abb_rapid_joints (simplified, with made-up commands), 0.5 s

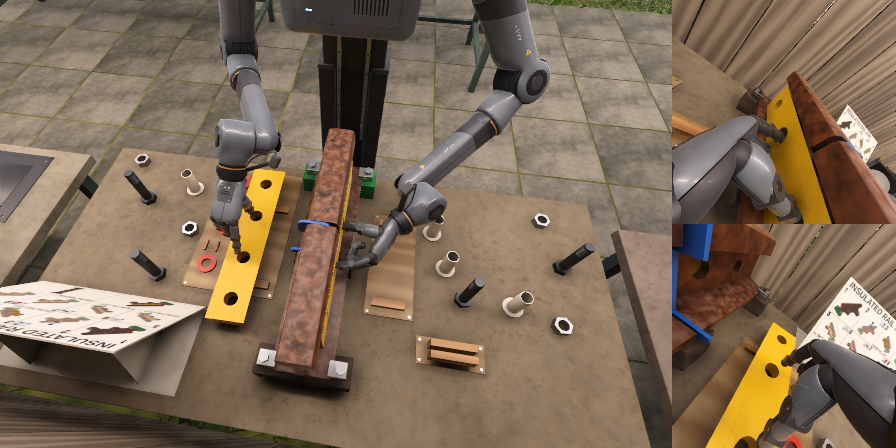R joints -14 18 -26 114 -13 -61 39, 468 -201 82, 4 -1 -100, 99 -12 4, 66, tips 17 -10 123, 29 101 125, 6 44 75, -13 41 67. L joints 5 42 -52 95 15 9 107, 493 41 115, 5 -98 -18, -98 -9 19, 55, tips 9 2 124, 28 -94 125, 6 -44 67, -14 -58 114. Torso joints 774. Base. Camera 840 88 795, -51 -8 -86, -15 99 0
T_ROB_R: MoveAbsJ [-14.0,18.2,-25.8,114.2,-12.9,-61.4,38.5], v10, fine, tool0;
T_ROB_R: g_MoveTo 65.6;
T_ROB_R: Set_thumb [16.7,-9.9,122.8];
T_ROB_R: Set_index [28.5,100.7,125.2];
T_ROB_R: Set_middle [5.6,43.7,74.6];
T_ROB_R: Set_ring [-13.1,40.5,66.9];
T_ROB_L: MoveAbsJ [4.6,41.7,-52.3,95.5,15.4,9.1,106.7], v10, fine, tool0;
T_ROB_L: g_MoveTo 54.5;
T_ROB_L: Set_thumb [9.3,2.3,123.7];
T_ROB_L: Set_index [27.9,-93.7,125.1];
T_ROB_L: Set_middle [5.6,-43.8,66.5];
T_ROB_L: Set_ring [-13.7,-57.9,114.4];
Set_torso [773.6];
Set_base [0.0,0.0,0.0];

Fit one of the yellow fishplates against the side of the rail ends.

T_ROB_R: MoveAbsJ [-14.0,18.2,-25.8,114.2,-12.9,-61.3,38.5], v10, fine, tool0;
T_ROB_R: g_MoveTo 65.5;
T_ROB_R: Set_thumb [16.8,-10.0,122.8];
T_ROB_R: Set_index [28.6,102.4,125.0];
T_ROB_R: Set_middle [5.6,43.9,75.3];
T_ROB_R: Set_ring [-13.0,40.5,66.9];
T_ROB_L: MoveAbsJ [4.7,42.3,-52.4,95.4,15.6,9.6,107.0], v20, fine, tool0;
T_ROB_L: g_MoveTo 59.7;
T_ROB_L: Set_thumb [9.0,6.1,123.1];
T_ROB_L: Set_index [28.1,-97.9,124.9];
T_ROB_L: Set_middle [5.6,-43.7,67.1];
T_ROB_L: Set_ring [-13.7,-58.8,114.4];
